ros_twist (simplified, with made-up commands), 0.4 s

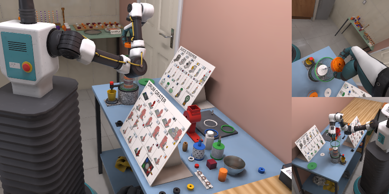R 469 -311 357, 0 0 -100, 51 86 0, 50, tips 16 14 124, 24 79 125, 7 79 126, -10 43 56, -22 41 51. Base. Camera -1059 -760 822, 87 19 -45, 24 -97 4

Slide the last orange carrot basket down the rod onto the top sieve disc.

twist: {linear: {x: -0.001, y: 0.002, z: -0.001}, angular: {x: 0.00, y: 0.00, z: 0.00}}
gripper: {position: 0.035}
thumb: {thumb_x: 0.000, thumb_y: 0.000, thumb_z: 0.000}
index: {index_x: 0.000, index_y: 0.000, index_z: 0.000}
middle: {middle_x: 0.000, middle_y: 0.000, middle_z: 0.000}
ring: {ring_x: 0.000, ring_y: 0.000, ring_z: 0.000}
little: {little_x: 0.000, little_y: 0.000, little_z: 0.000}
cmd_vel: {linear: {x: 0.000, y: 0.000}, angular: {z: 0.000}}
